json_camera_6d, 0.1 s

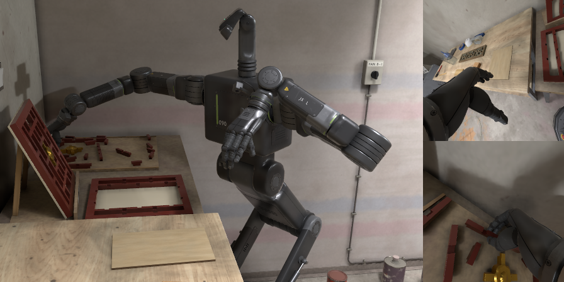R -647 47 1870, -2 95 30, -99 2 -14, 7, tips 15 35 124, 24 57 126, 6 58 125, -10 40 63, -21 39 56. L 73 44 1253, -2 95 30, 70 -20 69, 96, tips 15 12 123, 21 -106 124, 4 -106 125, -13 -107 122, -28 -104 102. Base. Camera 1497, 2 -95 -30
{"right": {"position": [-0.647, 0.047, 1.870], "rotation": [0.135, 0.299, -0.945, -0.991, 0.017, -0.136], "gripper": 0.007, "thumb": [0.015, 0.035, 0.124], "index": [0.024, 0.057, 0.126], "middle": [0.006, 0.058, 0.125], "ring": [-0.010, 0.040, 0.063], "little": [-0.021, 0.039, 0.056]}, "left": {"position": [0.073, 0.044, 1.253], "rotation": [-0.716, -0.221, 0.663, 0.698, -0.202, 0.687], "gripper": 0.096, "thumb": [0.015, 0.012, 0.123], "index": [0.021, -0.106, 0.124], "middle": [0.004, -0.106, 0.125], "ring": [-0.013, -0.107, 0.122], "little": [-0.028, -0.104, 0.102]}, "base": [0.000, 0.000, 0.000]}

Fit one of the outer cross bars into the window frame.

{"right": {"position": [-0.644, 0.027, 1.863], "rotation": [0.152, 0.298, -0.942, -0.988, 0.023, -0.152], "gripper": 0.000, "thumb": [0.016, 0.049, 0.120], "index": [0.022, 0.049, 0.123], "middle": [0.006, 0.053, 0.122], "ring": [-0.010, 0.040, 0.060], "little": [-0.020, 0.039, 0.054]}, "left": {"position": [0.072, 0.044, 1.253], "rotation": [-0.716, -0.221, 0.662, 0.698, -0.202, 0.687], "gripper": 0.096, "thumb": [0.015, 0.012, 0.123], "index": [0.021, -0.106, 0.124], "middle": [0.004, -0.106, 0.125], "ring": [-0.013, -0.107, 0.122], "little": [-0.028, -0.104, 0.102]}, "base": [0.000, 0.000, 0.000]}
